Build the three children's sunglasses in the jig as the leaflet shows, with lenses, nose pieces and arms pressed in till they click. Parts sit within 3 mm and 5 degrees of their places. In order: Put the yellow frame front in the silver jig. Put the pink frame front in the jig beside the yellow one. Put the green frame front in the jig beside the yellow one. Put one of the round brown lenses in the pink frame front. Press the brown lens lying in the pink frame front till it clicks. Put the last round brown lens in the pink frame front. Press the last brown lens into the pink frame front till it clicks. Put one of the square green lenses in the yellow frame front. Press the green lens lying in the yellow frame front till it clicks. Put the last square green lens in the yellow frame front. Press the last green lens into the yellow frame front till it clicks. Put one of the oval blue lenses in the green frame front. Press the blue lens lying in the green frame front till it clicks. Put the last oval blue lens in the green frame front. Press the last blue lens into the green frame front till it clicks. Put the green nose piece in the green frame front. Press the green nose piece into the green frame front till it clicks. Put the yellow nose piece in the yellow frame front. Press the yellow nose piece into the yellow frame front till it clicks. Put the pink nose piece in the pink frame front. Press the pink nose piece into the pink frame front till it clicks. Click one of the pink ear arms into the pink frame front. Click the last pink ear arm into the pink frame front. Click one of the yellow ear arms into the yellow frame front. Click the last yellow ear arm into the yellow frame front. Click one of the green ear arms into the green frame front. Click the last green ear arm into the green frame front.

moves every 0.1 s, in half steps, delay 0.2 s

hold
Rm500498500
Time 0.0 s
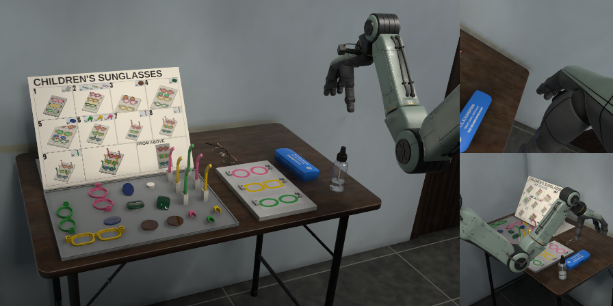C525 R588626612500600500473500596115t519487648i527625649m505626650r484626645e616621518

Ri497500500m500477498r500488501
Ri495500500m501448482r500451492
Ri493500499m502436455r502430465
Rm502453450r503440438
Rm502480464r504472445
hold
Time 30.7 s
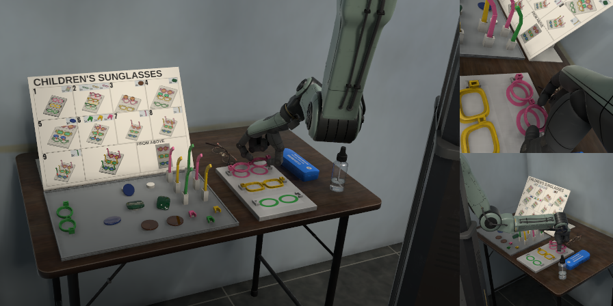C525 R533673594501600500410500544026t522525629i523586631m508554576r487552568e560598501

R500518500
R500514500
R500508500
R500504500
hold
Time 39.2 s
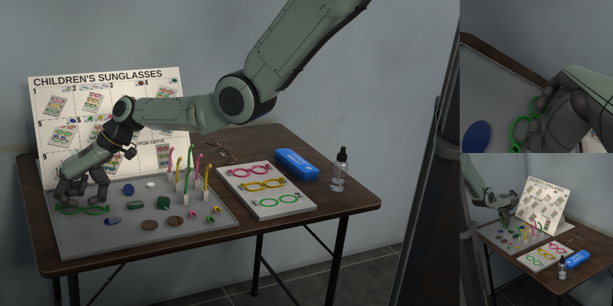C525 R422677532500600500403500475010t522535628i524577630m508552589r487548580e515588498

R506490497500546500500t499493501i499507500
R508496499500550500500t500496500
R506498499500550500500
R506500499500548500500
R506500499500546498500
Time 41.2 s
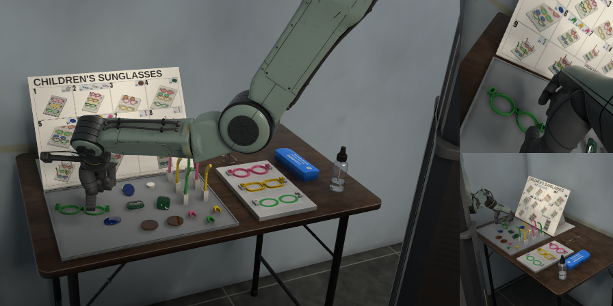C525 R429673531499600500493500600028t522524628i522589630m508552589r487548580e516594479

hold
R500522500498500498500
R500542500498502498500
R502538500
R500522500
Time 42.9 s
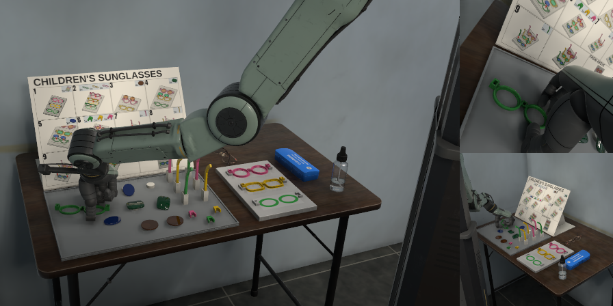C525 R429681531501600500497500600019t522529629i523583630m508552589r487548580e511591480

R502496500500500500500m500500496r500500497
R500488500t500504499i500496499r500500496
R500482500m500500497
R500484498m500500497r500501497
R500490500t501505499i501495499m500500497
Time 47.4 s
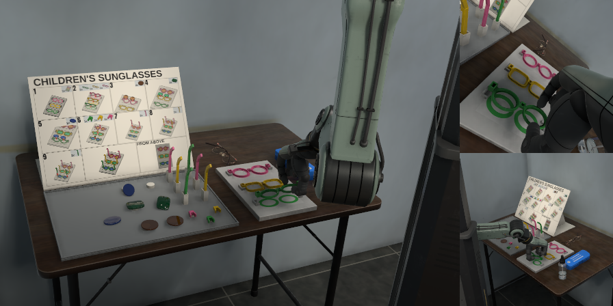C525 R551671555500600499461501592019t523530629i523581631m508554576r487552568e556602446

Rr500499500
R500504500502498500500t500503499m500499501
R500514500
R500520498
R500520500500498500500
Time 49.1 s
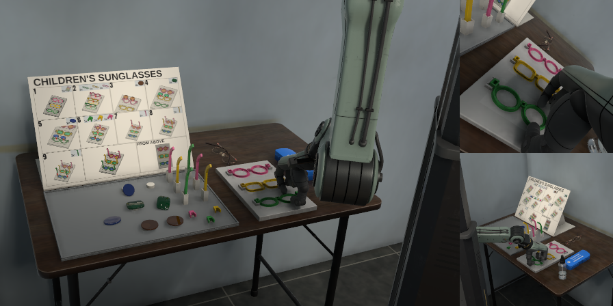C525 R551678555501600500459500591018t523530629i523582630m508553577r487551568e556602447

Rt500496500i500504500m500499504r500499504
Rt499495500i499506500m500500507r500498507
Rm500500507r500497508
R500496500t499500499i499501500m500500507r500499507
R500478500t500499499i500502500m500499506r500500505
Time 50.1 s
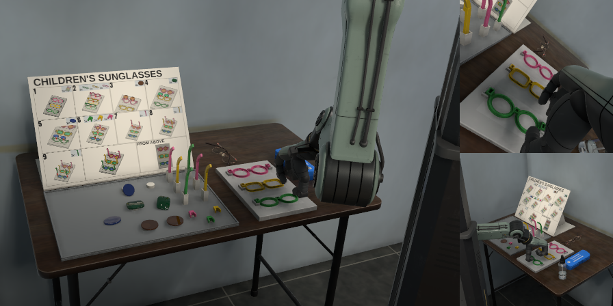C525 R551669556501600500459500591028t522524629i522590630m508552589r487548579e556601445

R415456518500508500500
R413474514500510502500
R412484508500510502500
R411488498500508502500
R410490492500508502500
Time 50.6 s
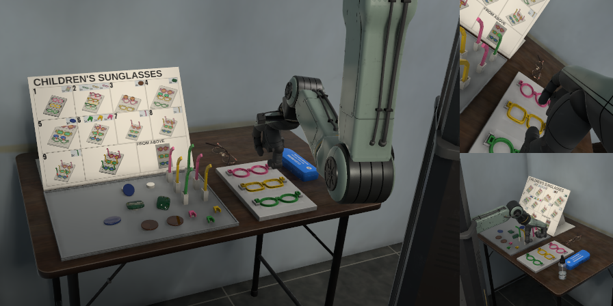C525 R530653560501600501467500594028t522524629i522590630m508552589r487548579e563602450

R413490484500510502500
R415490472500512502500
R418490462500512502500
R422490449500510502500
R428488439500510502500
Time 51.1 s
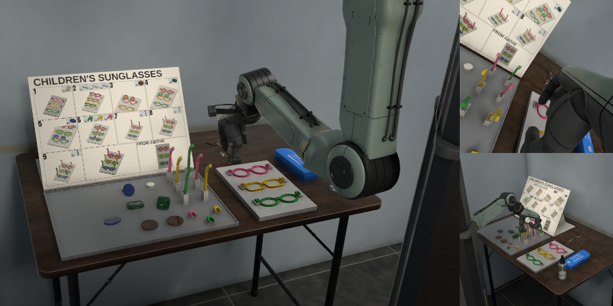C525 R508650557501600501475500597028t522524629i522590630m508552589r487548579e566603456

R433488432498510502500
R438492425498510502500
R445496418498510502500
R454520413498510500500
R460548414498508500500
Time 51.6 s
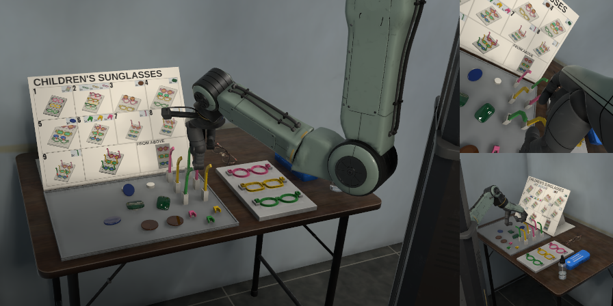C525 R488647540501600501486499599028t522524629i522590630m508552589r487548579e567603462

R474578440
R490598472496502501500
R499590492
R502566498
R502538500
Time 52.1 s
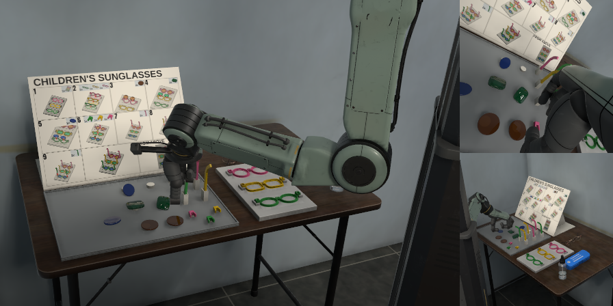C525 R479663522501600501492499600028t522524629i522590630m508552589r487548579e567603464

R502518500
hold
R500504500
R500502502
hold
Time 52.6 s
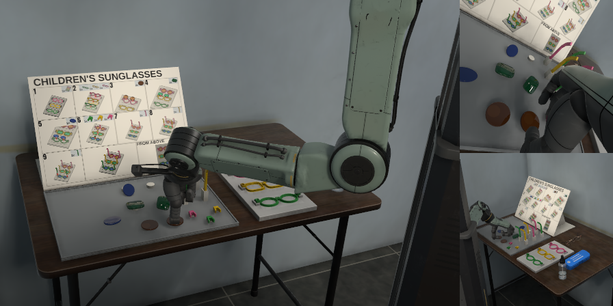C525 R479672521500600500492500600028t522524629i522590630m508552589r487548579e566603464

R500500500
R502514498
R504530499
R502530500
R500520500
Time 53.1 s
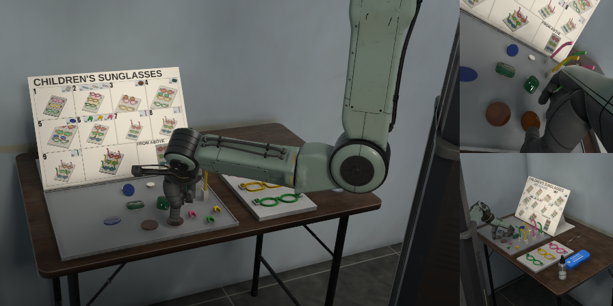C525 R479674521500600500492500600028t522524629i522590630m508552589r487548579e566603464

R500510500
hold
hold
Rt500501500i499499500
Rt500505500i500496500
Ri500495500
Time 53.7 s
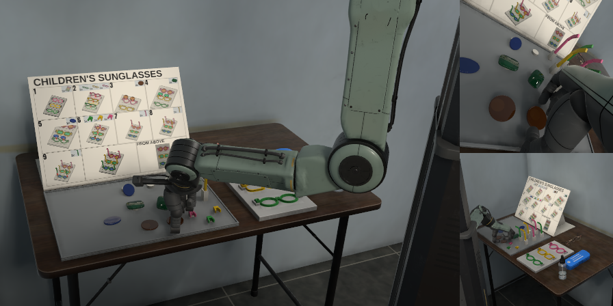C525 R479679521500600500492500600028t522524629i522590630m508552589r487548579e566604465

Rt500505500i500495500
Ri500495500
Ri500495500
Rt500498500i500498500
Rt500500499
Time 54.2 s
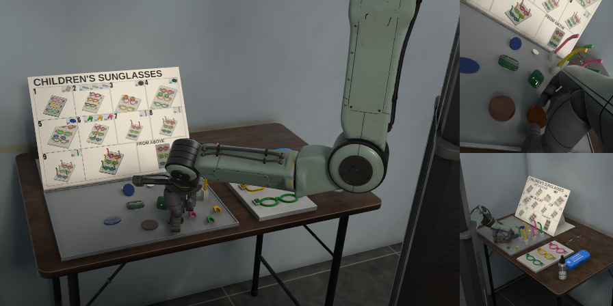C525 R479679521500600500492500600020t522529629i523583630m508552589r487548579e566604465

Rt501503498i501497498m500500497r500501497
Rt501502499m500500496r500500496
Rt501504499i501495499
R500494500t500504499m500500496r500500497
R500486500i501494499m500500496r500500497
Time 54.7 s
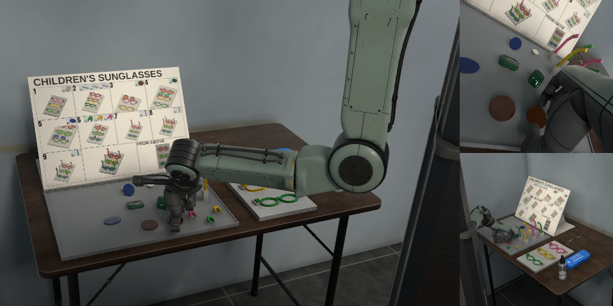C525 R479679521500600500492500600020t523529629i523583630m508552586r487548576e566604465

R500488500t500506498i501493497m500500496r500500497
Rm500500496r500501497
Rm500500496r500501497
hold
R500498500i501493498m500501497r500501497
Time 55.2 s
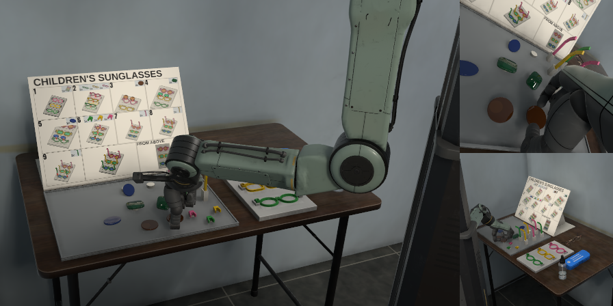C525 R479677521500600500492500600020t523529629i523582631m508553580r487549572e566604464

R500486500
R502470500
R500446500t499506498m500501499r500501499
R500422500
R503402505
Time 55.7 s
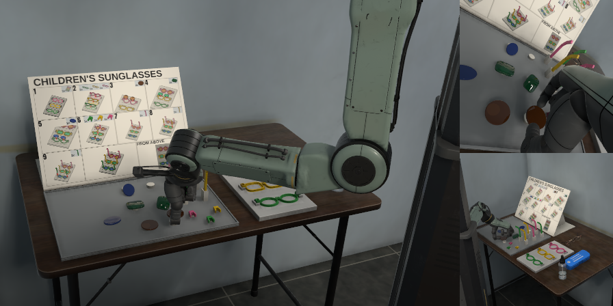C525 R479670521500600500492500600020t523529629i523582631m508554576r487551568e567603464

R510390514
R527408538500498498500
R547440567
R559474581500498498500
R563498583500498500500
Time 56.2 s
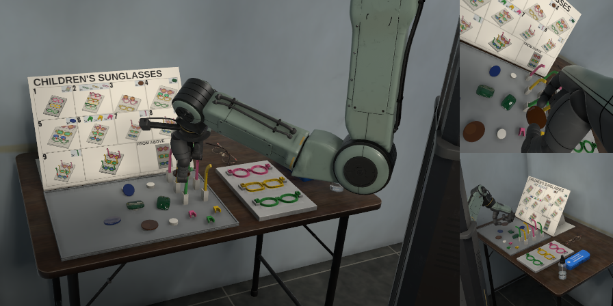C525 R484647527500600500491500600020t522529629i523582631m508554576r487551568e568603463

R561512581500498500500
R561516581502498498500
R561518583504498499500
R563518587502498500500
R564518590502498500500
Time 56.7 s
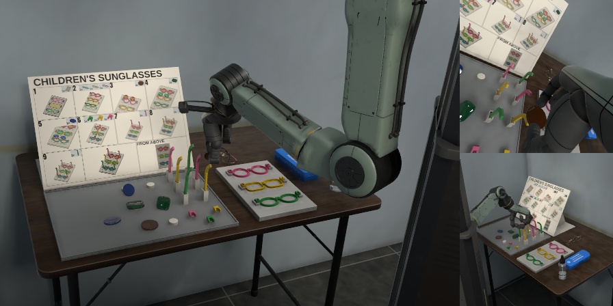C525 R501648550500600499489501599020t522529629i523582631m508554576r487551568e567603459

R566520590502498498500
R572520595502498498500
R573524599502496498500
R573532599
R566548590502498498500
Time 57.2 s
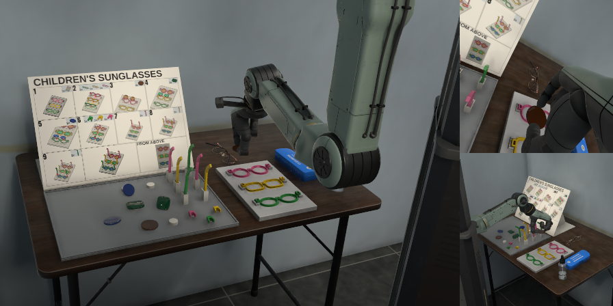C525 R519653575500600499486501599020t522529629i523582631m508554576r487551568e560604465

R553570572
R536578547
R517570521504500501500
R505550505
R500528500
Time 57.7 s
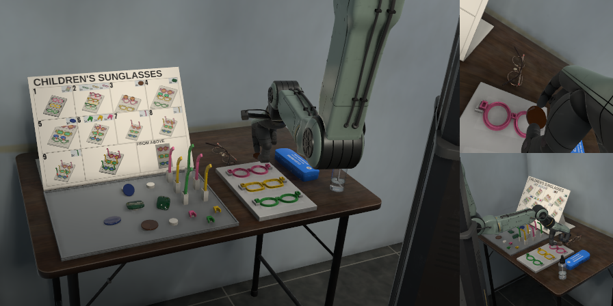C525 R534671594500600499484501599020t522529629i523582631m508554576r487551568e557603481

R500512500
hold
hold
hold
R498508498
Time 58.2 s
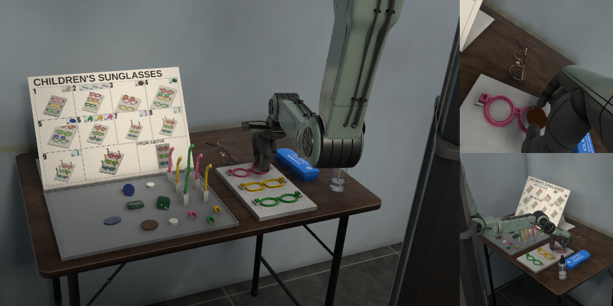C525 R534675594500600500484500599020t522529629i523582631m508554576r487551568e557603481

R498516498
R498516500
R498508502
hold
R500504498
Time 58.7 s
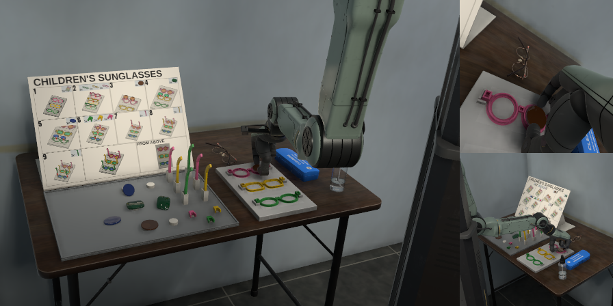C525 R533677594500600500484500599020t522529629i523582631m508554576r487551568e556603482

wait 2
R500502498t500503499i500496499
R500500500t500501500i500499500
Rt500499500i500501500
R500500500
Rt500498500i500502500
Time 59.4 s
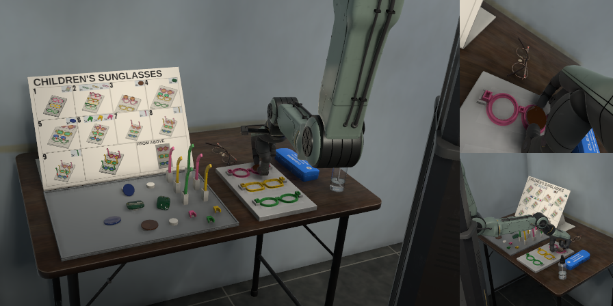C525 R533677594500600500484500599021t522529630i523582631m508554576r487551568e556603481

Rt500498500i500502500
Rt500495500i499507500m500500501r500500501
Rt500495500i499509500m500499506r500498506
Ri499506500m500500507r500499506
Ri500501500m500500507r500499507
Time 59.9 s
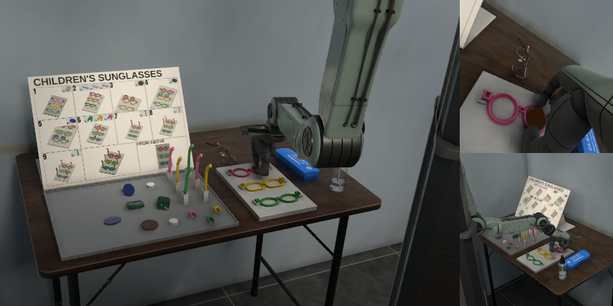C525 R533677594500600500484500599027t522524629i522587631m508554576r487551568e556603481

R499496504502500500500t500500499m500500507r500499506
R499488510504500501500m500499506r500499505
R497486524506500501500r500499503
R496494542510500501500m500499502
R496506540508500501500r500500501
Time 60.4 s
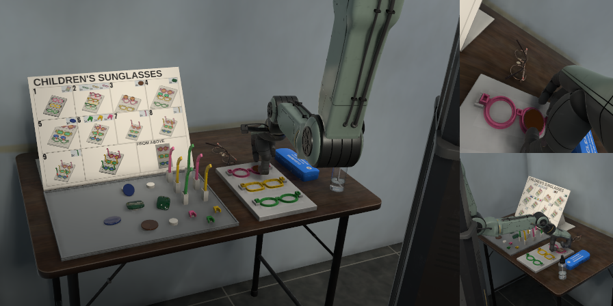C525 R533676596500600502484498599030t522522629i522590631m508553588r487549578e556603482

R497514520
R500520502
R500522498
R500524498
Rt501500502
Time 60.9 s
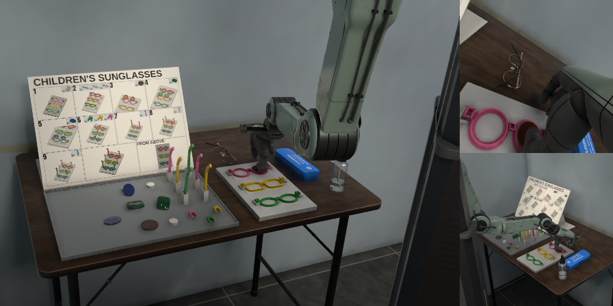C525 R532677602499600506484494599029t521523627i522590631m508552589r487549580e556602487

R500522500
Rt501499503
hold
R500504500t501500502i500499500
R500472500500500500500
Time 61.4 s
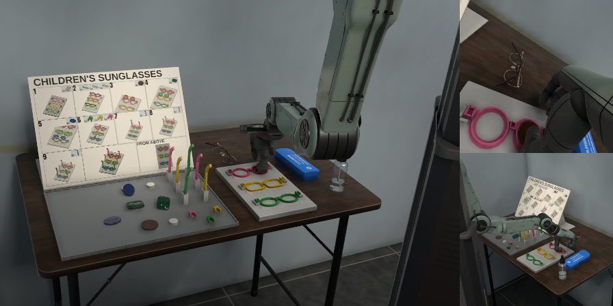C525 R532678602499600505484495599029t522523627i522590631m508552589r487549580e555601488

R500434500t501499502
R498402498t500499500
R487398480500496498500
R466406455498490498500
R445430432498486500500
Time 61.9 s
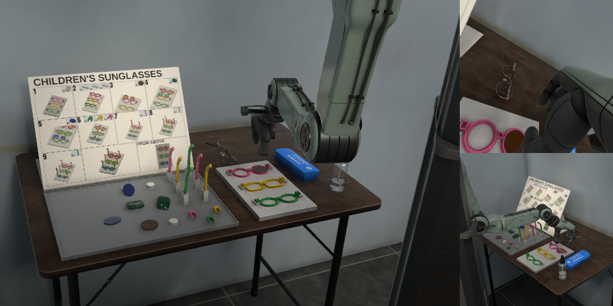C525 R531659600500600506483494598029t522523629i522589631m508552589r487549580e556602484

R432462412496482499500
R425484401496480499500
R422494396496480501500
R422500396496478501500
R421502398496478499500
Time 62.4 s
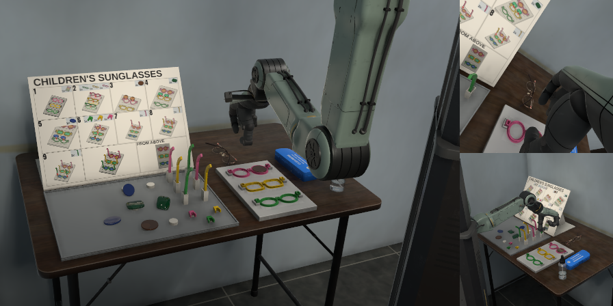C525 R513649577500600504468496595029t522523629i522589631m508552589r487549580e558604468

R421502398496480499500
R421502398496480501500
R421500398496478501500
R421500398496478501500
R422502396496478501500
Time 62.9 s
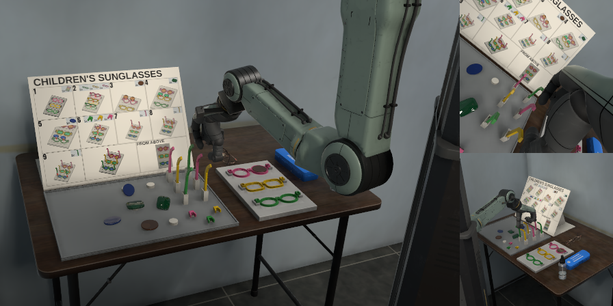C525 R491649550500600503450498586029t522523629i522589631m508552589r487549580e565603459

R421502398496478501500
R423512400496480501500
R425530403496480499500
R440554421496484499500
R463584448496490501500
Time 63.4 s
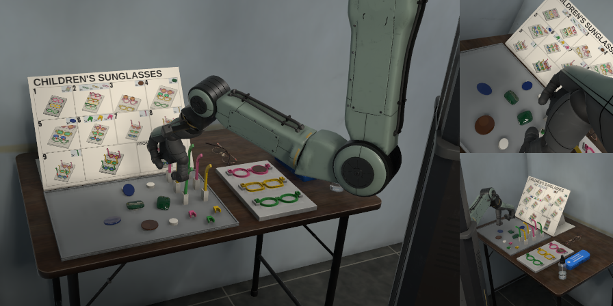C525 R470652523501600501434500575029t522523629i522589631m508552589r487549580e568603462

R482590473498494502500
R493574489
R499548496
R502526500
R502510500
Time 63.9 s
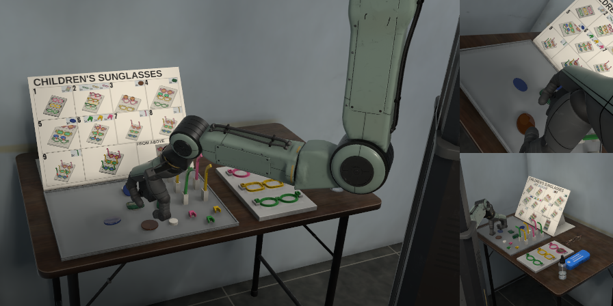C525 R464671515501600500430501572029t522523629i522589631m508552589r487549580e567603464

hold
hold
hold
R500520500500500502500
R500536500
R500532500
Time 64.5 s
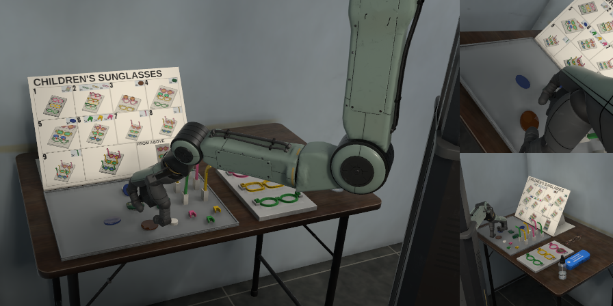C525 R464673515500600500430500572029t522523629i522589631m508552589r487549580e567603463

R500518502
R500508502
R500502500
hold
hold
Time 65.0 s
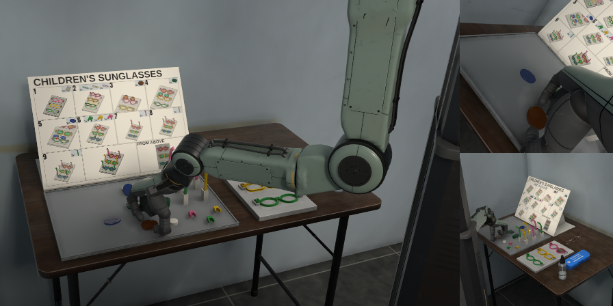C525 R464679515500600500430500572029t522523629i522589631m508552589r487549580e566603464

Rt500503500i500496500
Rt500505500i501495500
Ri501495500
Rt500504500i501495500
Rt500503500i500495500
Rt500503500i500495500
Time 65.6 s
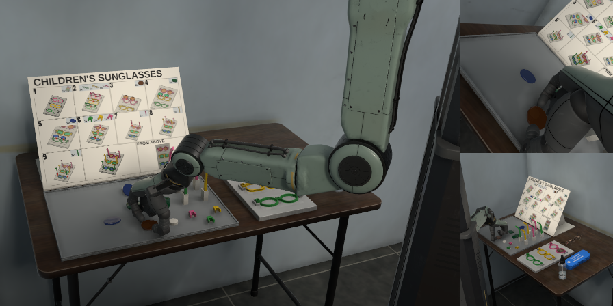C525 R464679515500600500430500572022t522527629i523584631m508552589r487549580e566603464

Rt500500499i500499499
Rt500502498i500497498m500500498r500500498
R500498500m500500496r500500496
R500488500t501504499i501496499
R500486500t500504499i501495498m500500496r500500496
Ri501494498m500500496r500500497
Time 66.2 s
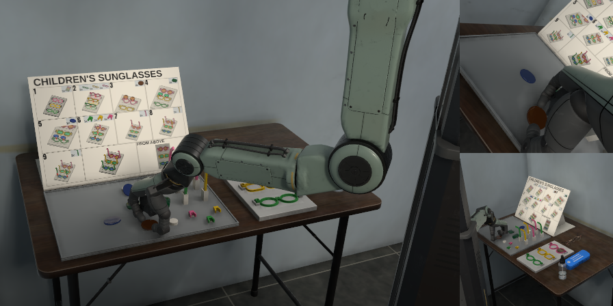C525 R464678515500600500430500572020t522528628i523582630m508552586r487549577e566603464

Rt500505498i501493498m500500496r500500497
Rm500500496r500501497
hold
R500490500t500505498m500500496r500501497
R500476500
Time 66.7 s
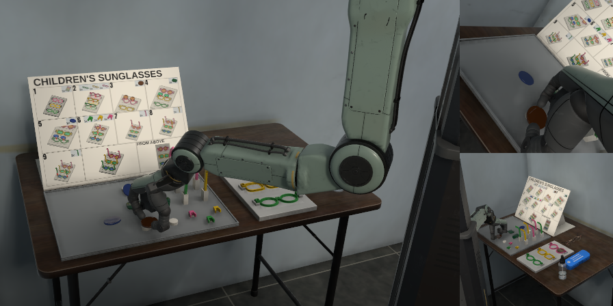C525 R464677515500600500430500572019t523529629i523582631m508553581r487549572e566603464

R500454500i501492497m500501497r500501497
R500428500
R509410511
R524400530500498500500
R539414552498496500500
